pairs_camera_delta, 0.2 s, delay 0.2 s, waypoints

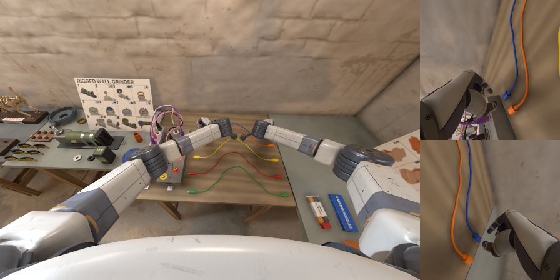R 340 -35 805, 64 47 61, 1 -80 60, 10, tips 15 29 124, 15 65 125, 7 44 74, -10 40 66, -21 39 60. L -55 -42 792, -65 46 61, -1 79 -61, 10, tips 15 -29 124, 15 -64 125, 6 -44 74, -10 -40 66, -22 -39 60. Base. Head 0 52. Camera 656, 0 -62 -78

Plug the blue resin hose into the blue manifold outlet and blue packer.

R: position x=+0 y=+4 z=+5 rotation rx=+0.0 ry=-0.1 rz=+0.0 grip=+1 thumb thumb_x=+0 thumb_y=+0 thumb_z=+0 index index_x=+0 index_y=+0 index_z=+0 middle middle_x=+0 middle_y=+0 middle_z=+0 ring ring_x=+0 ring_y=+0 ring_z=+0 little little_x=+0 little_y=+0 little_z=+0 | L: position x=+1 y=+12 z=+15 rotation rx=+0.3 ry=+0.0 rz=-0.1 grip=+1 thumb thumb_x=+0 thumb_y=+1 thumb_z=+0 index index_x=-1 index_y=-1 index_z=+0 middle middle_x=+0 middle_y=+0 middle_z=+0 ring ring_x=+0 ring_y=+0 ring_z=+0 little little_x=+0 little_y=+0 little_z=+0 | base forward=+0 left=+0 turn_left=+0.0 | head pan=-0.1 tilt=+0.0
